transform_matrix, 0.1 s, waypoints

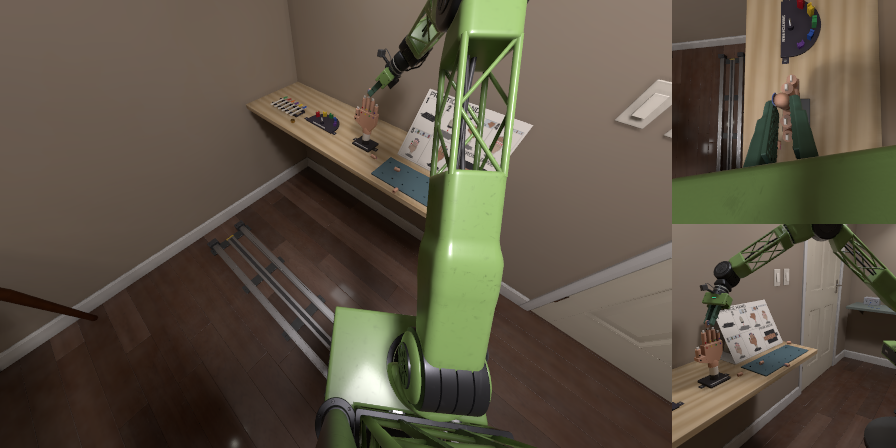R 1051 179 252, 25 57 -78, 91 -40 -1, 16. Base. Camera 12 203 725, 57 7 -82, 12 -99 0
matrix: 0.321 0.915 0.246 1.051 0.714 -0.404 0.572 0.179 0.622 -0.008 -0.783 0.252; gripper: 0.016
base: 0.000 0.000 0.000

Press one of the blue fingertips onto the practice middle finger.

matrix: 0.321 0.915 0.245 1.052 0.715 -0.404 0.570 0.179 0.621 -0.008 -0.784 0.249; gripper: 0.000
